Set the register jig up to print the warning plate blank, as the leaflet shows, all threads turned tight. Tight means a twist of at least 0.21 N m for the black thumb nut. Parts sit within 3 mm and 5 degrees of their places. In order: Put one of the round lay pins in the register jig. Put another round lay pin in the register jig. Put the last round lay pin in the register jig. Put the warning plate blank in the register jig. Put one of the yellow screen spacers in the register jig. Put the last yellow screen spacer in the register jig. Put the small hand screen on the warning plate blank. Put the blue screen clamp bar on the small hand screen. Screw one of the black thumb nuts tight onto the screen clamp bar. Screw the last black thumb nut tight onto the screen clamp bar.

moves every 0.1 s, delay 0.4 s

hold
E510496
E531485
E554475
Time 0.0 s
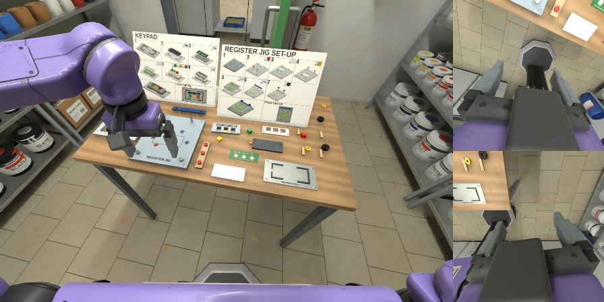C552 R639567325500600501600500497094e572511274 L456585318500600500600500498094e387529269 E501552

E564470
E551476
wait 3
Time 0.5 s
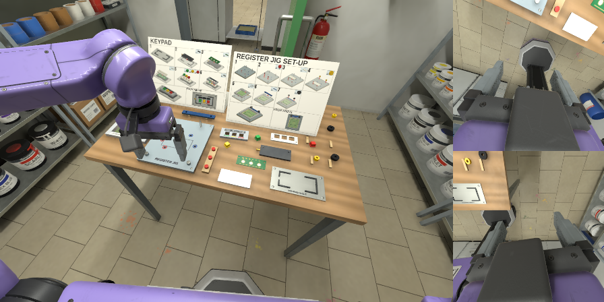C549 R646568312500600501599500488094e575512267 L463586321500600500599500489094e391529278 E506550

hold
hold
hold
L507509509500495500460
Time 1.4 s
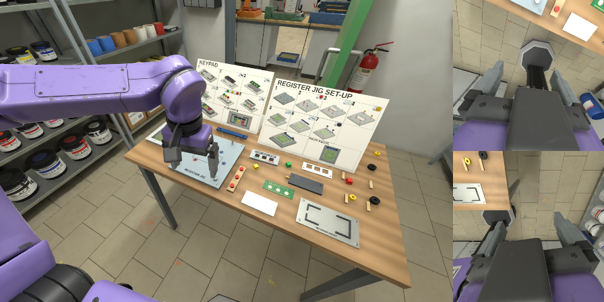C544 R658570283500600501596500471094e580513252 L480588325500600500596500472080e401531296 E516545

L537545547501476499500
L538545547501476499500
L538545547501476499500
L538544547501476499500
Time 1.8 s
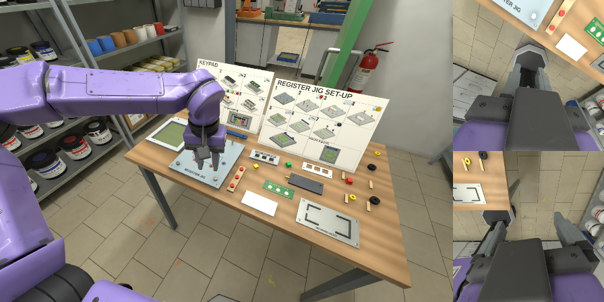C544 R658570283500600501596500471094e580513252 L489598335499600499600501491031e412531305 E516545

L538544547501476499500
L537544545501477499500
L531542538501480499500
L524538529501485499500
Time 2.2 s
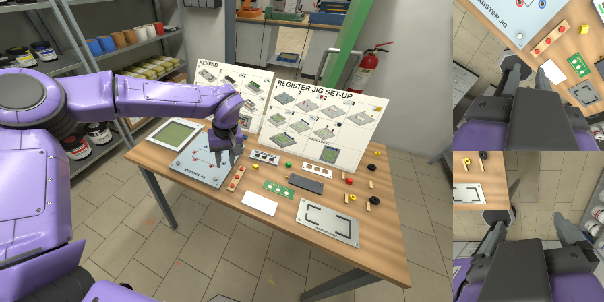C544 R658570283500600501596500471094e580513252 L500612350499600499599501516031e428537315 E516545

L514527518
L507515509501495499500
hold
L501501500501499500500
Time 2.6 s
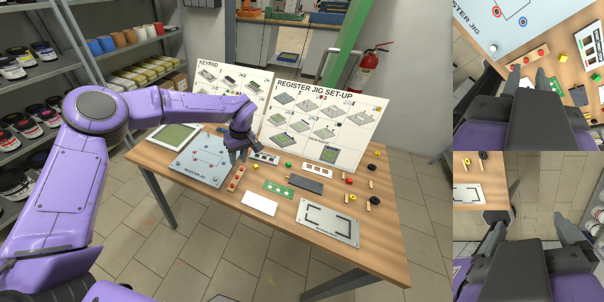C544 R658570283500600501596500471094e580513252 L512625363499600499592501540031e444547321 E516545

L500500500
hold
L500501501
L500508501
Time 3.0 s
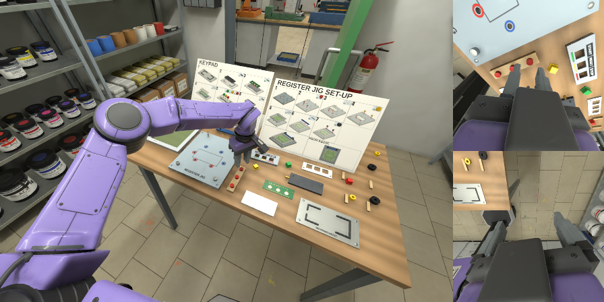C544 R658570283500600501596500471094e580513252 L515632368500600499588500547031e449553323 E516545

L501515502
L501522502
L501523502
L501522501
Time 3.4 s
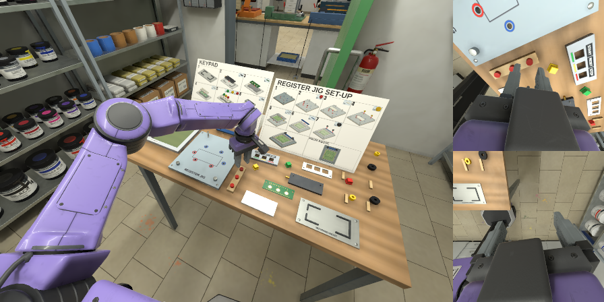C544 R658570283500600501596500471094e580513252 L516632368500600500588500548031e449553323 E516545

L500519500
L500514499
hold
hold
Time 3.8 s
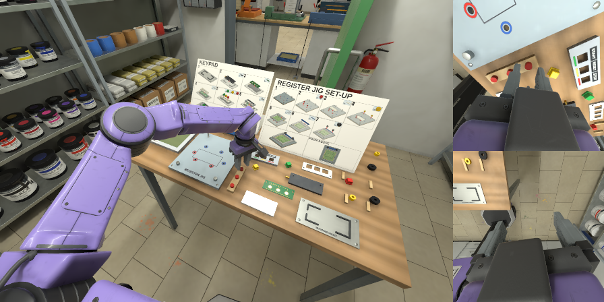C544 R658570283500600501596500471094e580513252 L516638368500600500588500548031e450556324 E516545

hold
L500500500
hold
L500500500500500500469
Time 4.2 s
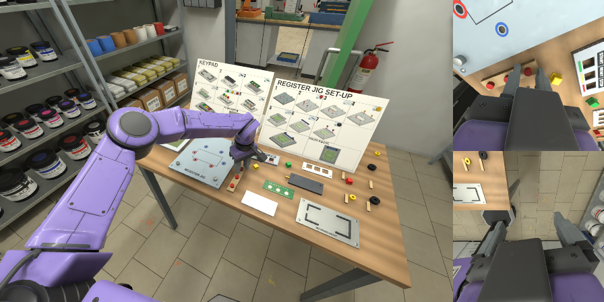C544 R658570283500600501596500471094e580513252 L516643368500600500588500548031e451559324 E516545

hold
hold
hold
L500498500
L500491500
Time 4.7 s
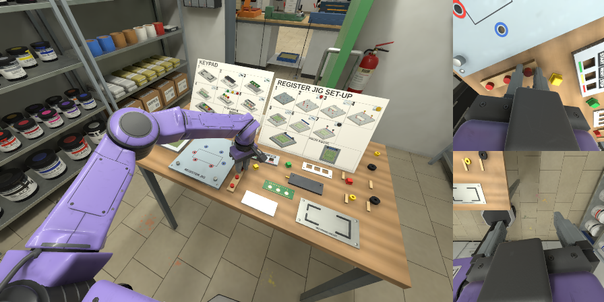C544 R658570283500600501596500471094e580513252 L516643368500600500588500548015e451559324 E516545

L499482501
L494472503500498500500
L486466507500495500500
L470471514500490500500
L455480520500486500500e472485497
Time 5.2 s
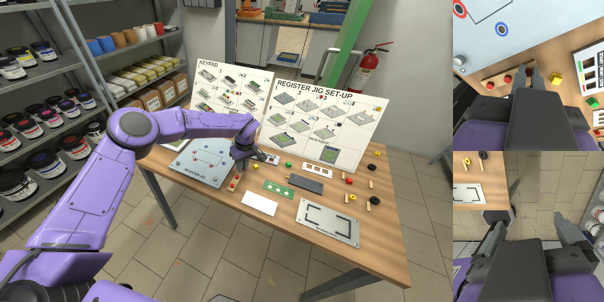C544 R658570283500600501596500471094e580513252 L516642368500600500588500548014e451559324 E516545

L443491526500482500500
L438496529500480500500
L436499530500479500500
L436500530500478500500
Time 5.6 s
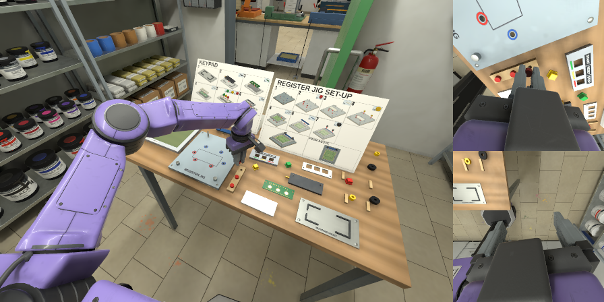C544 R658570283500600501596500471094e580513252 L511633371500600500585500553014e447554323 E516545

L436500530500479500500
L436501529500479501500
L438502529500480501500
L443506526500481501500
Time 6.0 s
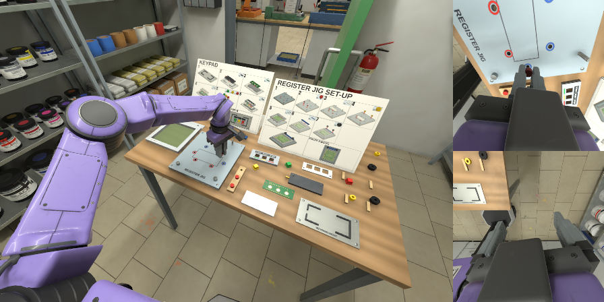C544 R658570283500600501596500471094e580513252 L493631380500600500572500569014e437552323 E516545

L458514519500486500500
L476521511
L489520505
hold
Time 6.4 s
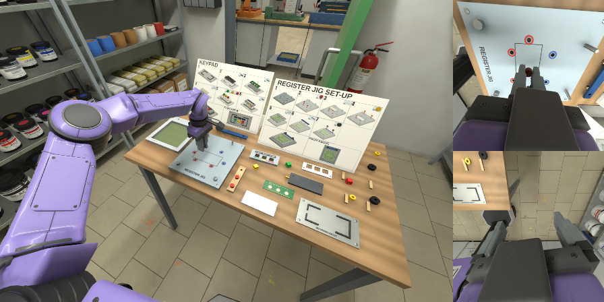C544 R658570283500600501596500471094e580513252 L473632389500600500555500584014e429554322 E516545

hold
hold
hold
L500503500
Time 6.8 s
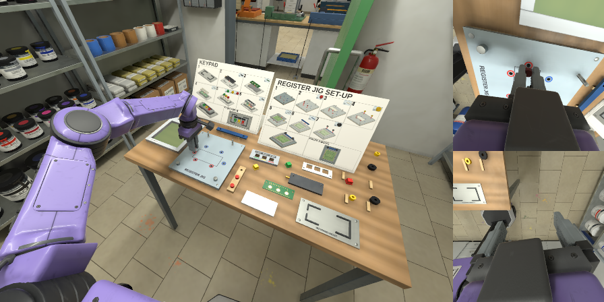C544 R658570283500600501596500471094e580513252 L465637393500600500546500589014e426558323 E516545

L500506500
L500509500
L501509500
L500509500
L500508500
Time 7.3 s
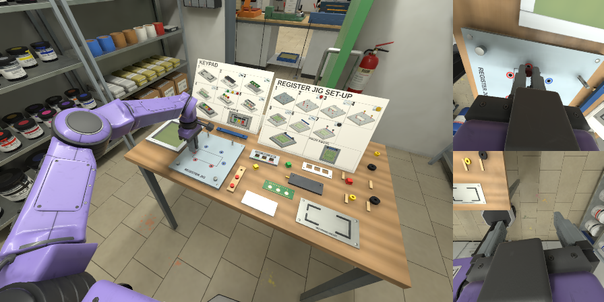C544 R658570283500600501596500471094e580513252 L465638394500600500546500589014e426558323 E516545

L500506500
hold
hold
L500501500500500500518
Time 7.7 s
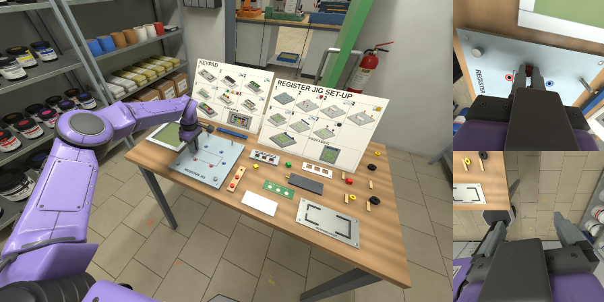C544 R658570283500600501596500471094e580513252 L465640394500600500546500589014e426560324 E516545

hold
hold
hold
L500498500
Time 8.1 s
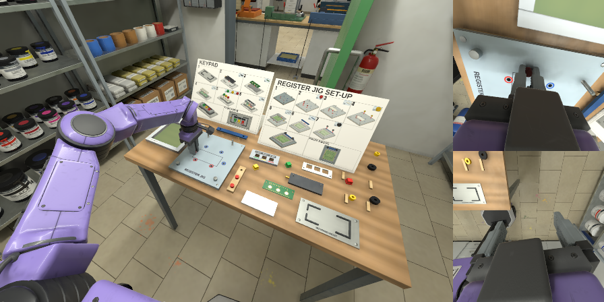C544 R658570283500600501596500471094e580513252 L465642394500600500546500589014e426560324 E516545

L503488498
L507477494
L520472485
L532475474
L544482466
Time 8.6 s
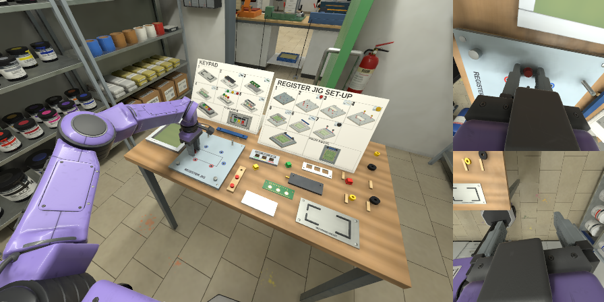C544 R658570283500600501596500471094e580513252 L465642394500600500546500589032e426561324 E516545

L550488461
L553492460e514483497
L554494459
L554495459
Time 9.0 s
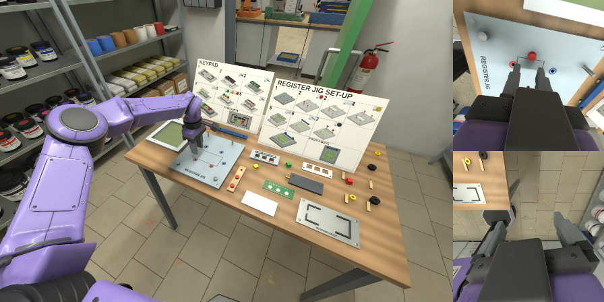C544 R658570283500600501596500471094e580513252 L471634389500600500546500589032e426556322 E516545

L554495458
L554495458
L552496459
L544501465
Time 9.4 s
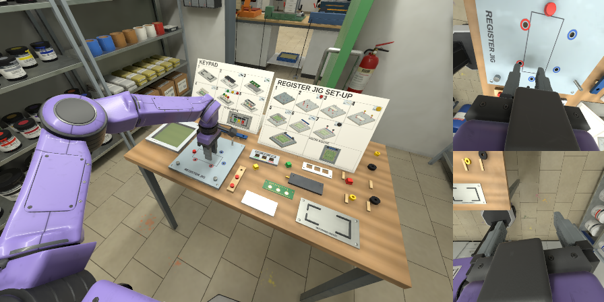C544 R658570283500600501596500471094e580513252 L487631376500600500546500589032e429550321 E516545

L534506473
L521508483
hold
hold
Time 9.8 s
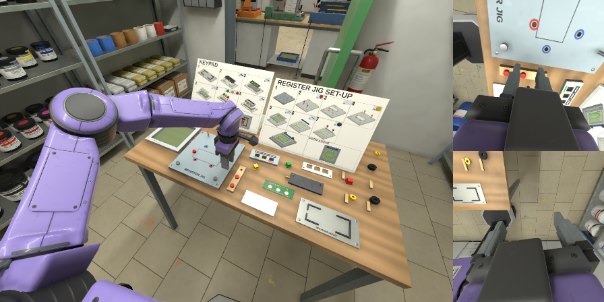C544 R658569283500600501596500471094e580513252 L503630363500600500546500589032e436547321 E516545

hold
hold
hold
L501508501
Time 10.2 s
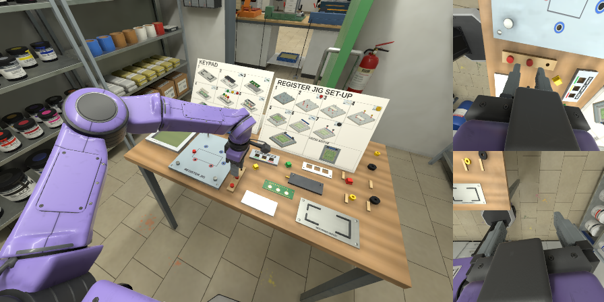C544 R658570283500600501596500471094e580513252 L510632358500600500546500589032e440547321 E516545

L501516503
L501522503
L501524503
L500523501
L500520500
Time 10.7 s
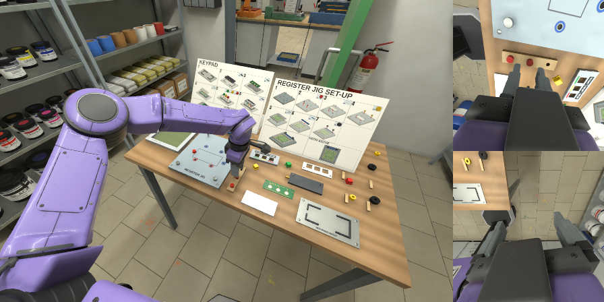C544 R658570283500600501596500471094e580513252 L511633358500600500546500589032e441547321 E516545

L500514500
L500507500
hold
hold
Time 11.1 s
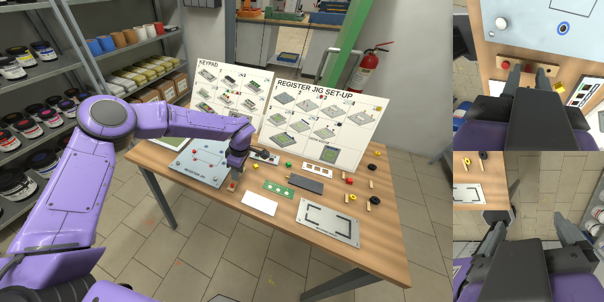C544 R658570283500600501596500471094e580513251 L511640358500600500546500589032e442551323 E516545

hold
L500500500500500500468
hold
hold
hold
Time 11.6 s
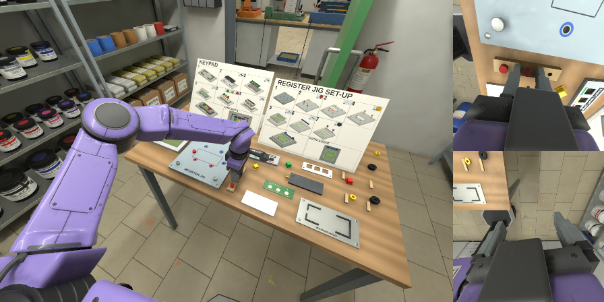C544 R658570283500600501596500471094e580513252 L511643358500600500546500589032e443553323 E516545

L500495500
L500487500
L496476502
L488467506
L475468513
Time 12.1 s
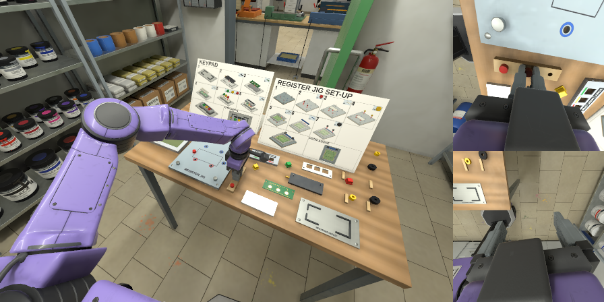C544 R658569283500600501596500471094e580513252 L511643358500600500546500589014e443553323 E516545

L459476521
L446487528
L438495532
L435499533e466500494
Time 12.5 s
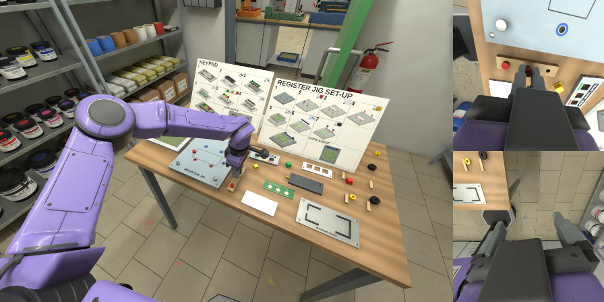C544 R658570283500600501596500471094e580513252 L510637359500600500546500589014e441550322 E516545

L434500533
L435501533
L436502533
L447508527
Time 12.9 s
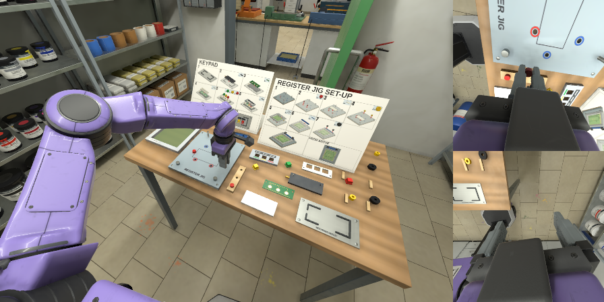C544 R658570283500600501596500471094e580513252 L496631367501600500546500589014e431548321 E516545

L463518519
L481521510
L492517504
hold
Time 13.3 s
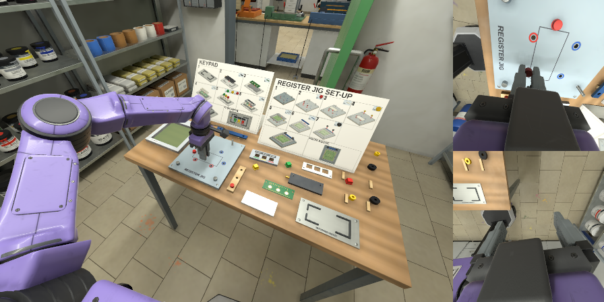C544 R658570283500600501596500471094e580513252 L476631377501600500546500589014e421549319 E516545

hold
hold
hold
hold
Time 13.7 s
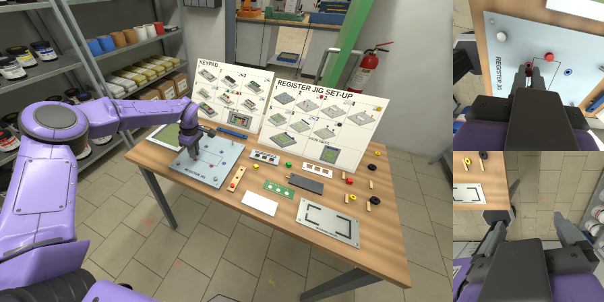C544 R658570283500600501596500471094e580513251 L467637382500600500546500589014e419553320 E516545

L501503500
L501506500
L501509500
L500509500
L500509500
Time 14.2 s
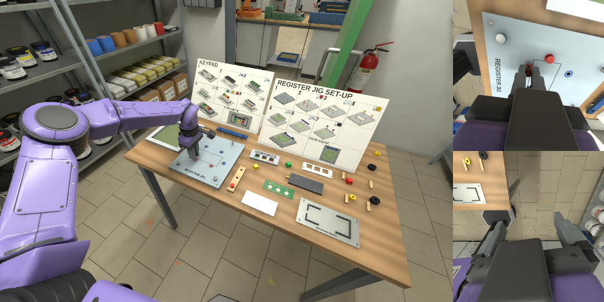C544 R658570283500600501596500471094e580513252 L467638382500600500546500589014e419553320 E516545

L500508500
hold
hold
hold
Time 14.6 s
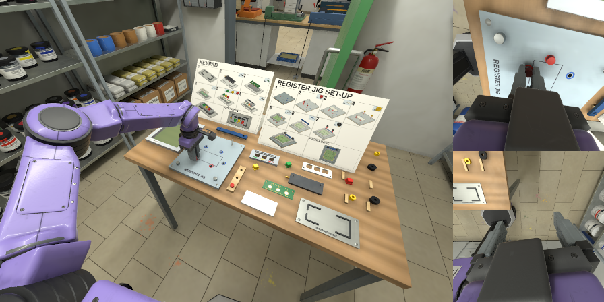C544 R658570283500600501596500471094e580513252 L467640382500600500546500589014e419554320 E516545

hold
L500501500500500500518
hold
hold
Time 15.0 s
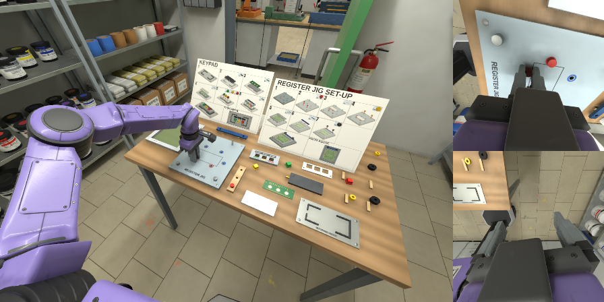C544 R658570283500600501596500471094e580513252 L467642382500600500546500589014e419555321 E516545

hold
L502493498
L505481496
L514473487
L528472476
L540479464
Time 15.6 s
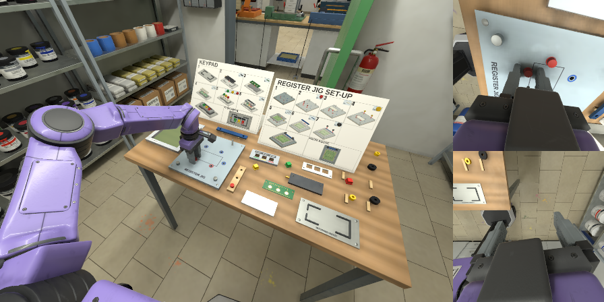C544 R658570283500600501596500471094e580513252 L467642382500600500546500589032e419555321 E516545

L549485457
L553490454
L554492453
L554493453
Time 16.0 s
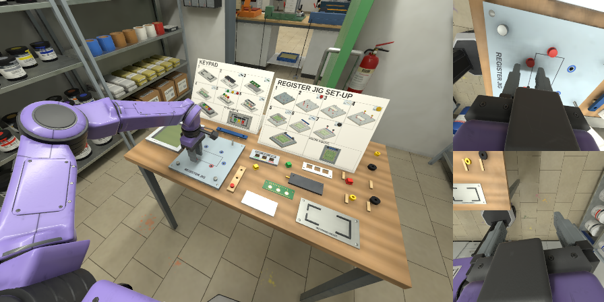C544 R658570283500600501596500471094e580513251 L470636379500600500546500589032e419552319 E516545

L554493452e527487501
L549497456
L541503463
L529507474
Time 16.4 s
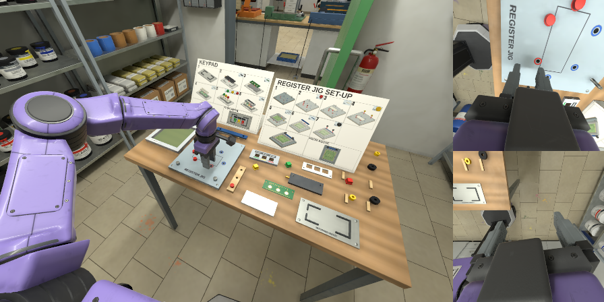C544 R658570283500600501596500471094e580513252 L486632366500600500546500589032e422547319 E516545

hold
L507504494
hold
hold
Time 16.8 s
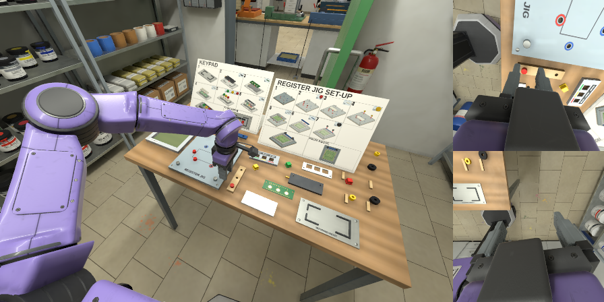C544 R658570283500600501596500471094e580513252 L501630352500600500546500589032e431544319 E516545

hold
L501508501
L501516501
L501523502
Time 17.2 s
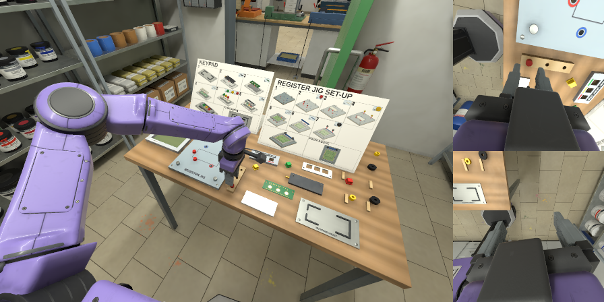C544 R658570283500600501596500471094e580513252 L505632348500600500546500589032e433544319 E516545

L500524502
L500523501
L500519500
L500514500
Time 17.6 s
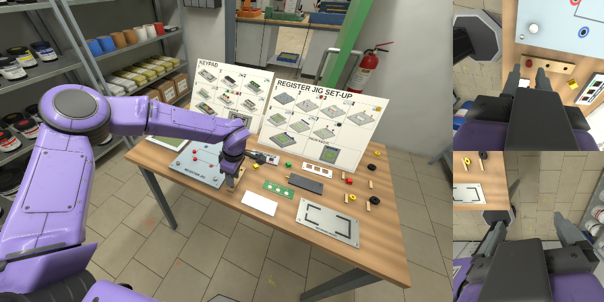C544 R658570283500600501596500471094e580513252 L505635348500600500546500589032e434545320 E516545

L500507500
hold
hold
hold
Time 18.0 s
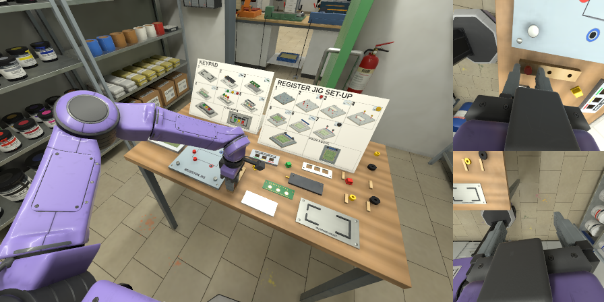C544 R658570283500600501596500471094e580513252 L506642348500600500546500589032e435549322 E516545

L500500500500500500468
hold
hold
hold
L500496500
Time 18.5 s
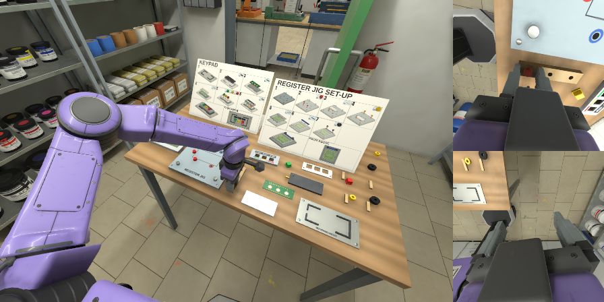C544 R658570283500600501596500471094e580513252 L506643348500600500546500589032e436549322 E516545

L500489500
L498479502
L495470506
L487469515
L476476526
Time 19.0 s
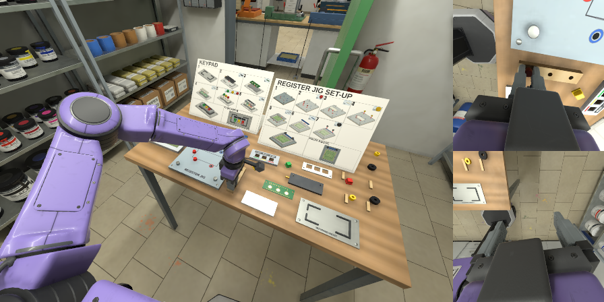C544 R658570283500600501596500471094e580513252 L506643348500600500546500589014e436549322 E516545

L466486538
L459494545
L457499548
L458502547
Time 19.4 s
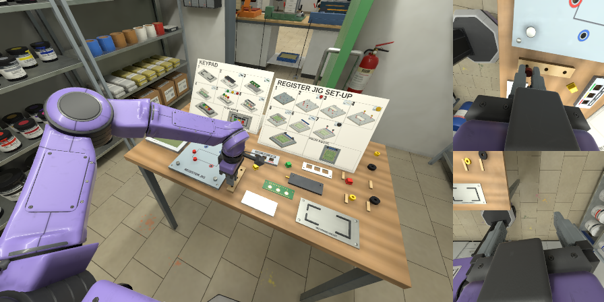C544 R658570283500600501596500471094e580513252 L504635350500600500546500589014e433546320 E516545

L465508538
L477516525
L488519513
L495515506
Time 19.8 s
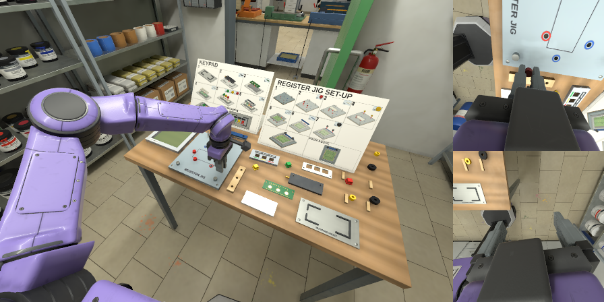C544 R658570283500600501596500471094e580513252 L494632363500600500546500589014e428547320 E516545

hold
hold
hold
hold
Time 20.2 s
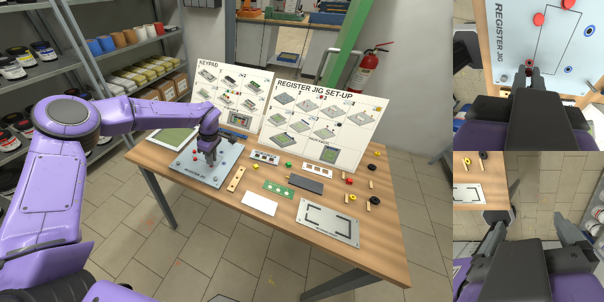C544 R658570283500600501596500471094e580513252 L485636373500600500546500589014e426551321 E516545

L500503499
L500507499
L500509499
L500509500
L500509500
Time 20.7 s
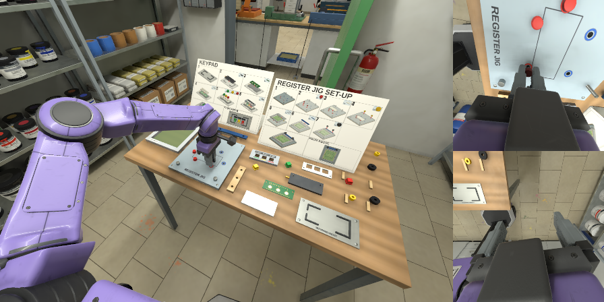C544 R658570283500600501596500471094e580513252 L484637373500600500546500589014e426552321 E516545

L500508500
L500506500
hold
hold
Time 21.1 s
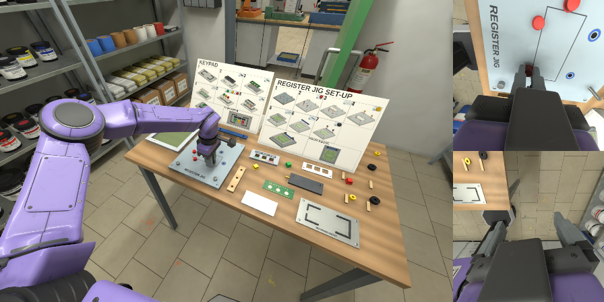C544 R658570283500600501596500471094e580513252 L484640373500600500546500589014e426553322 E516545

hold
L500501500500500500540
L500501500500500500540
L500501500500500500540
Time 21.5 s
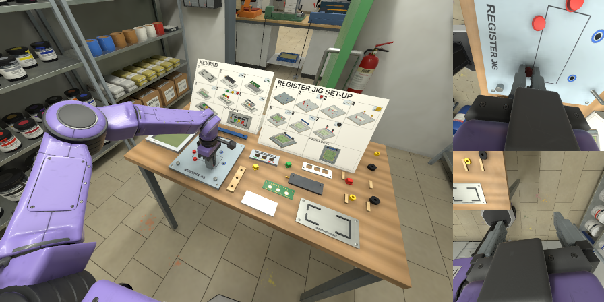C544 R658570283500600501596500471094e580513252 L484642373500600500546500589014e426554322 E516545

L500500500500500500519
hold
hold
L501493499
